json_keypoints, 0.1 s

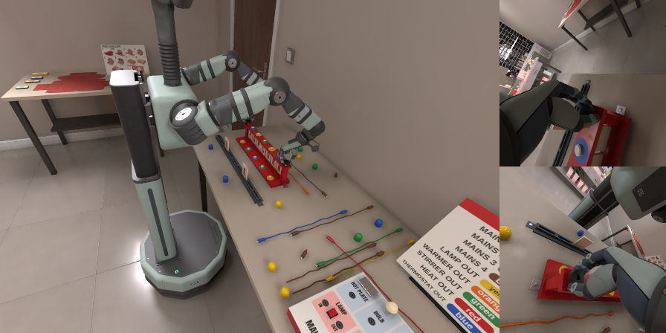R 478 -220 129, 0 -1 -100, -87 50 0, 19, tips 11 20 105, 20 51 105, 6 53 106, -8 36 47. L 480 219 126, 0 -1 -100, 87 -50 0, 18, tips 16 -21 105, 19 -50 105, 6 -52 105, -9 -36 47. Base. Camera -47 -906 714, 36 72 -60, 91 -40 7
{"right": {"points": [477.7, -219.6, 248.9, 494.7, -230.0, 129.0, 460.7, -210.5, 128.8], "thumb": [11.2, 20.0, 104.6], "index": [20.4, 51.0, 105.4], "middle": [6.1, 52.5, 105.9], "ring": [-8.2, 36.1, 46.7]}, "left": {"points": [480.2, 220.1, 246.1, 496.2, 209.7, 126.2, 463.4, 228.5, 126.1], "thumb": [16.0, -20.8, 104.7], "index": [19.4, -50.0, 105.1], "middle": [5.7, -52.4, 104.9], "ring": [-8.6, -35.8, 47.2]}, "base": [0.0, 0.0, 0.000]}

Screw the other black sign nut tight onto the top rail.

{"right": {"points": [479.5, -219.7, 248.0, 485.2, -229.5, 128.0, 472.3, -209.2, 128.1], "thumb": [13.1, 42.9, 97.7], "index": [18.1, 39.7, 101.4], "middle": [4.9, 40.8, 100.8], "ring": [-8.2, 35.7, 47.0]}, "left": {"points": [480.5, 218.0, 245.2, 485.7, 208.1, 125.2, 473.2, 227.8, 125.3], "thumb": [14.3, -43.5, 97.7], "index": [18.1, -41.1, 102.1], "middle": [5.1, -43.2, 101.0], "ring": [-8.6, -35.8, 47.1]}}
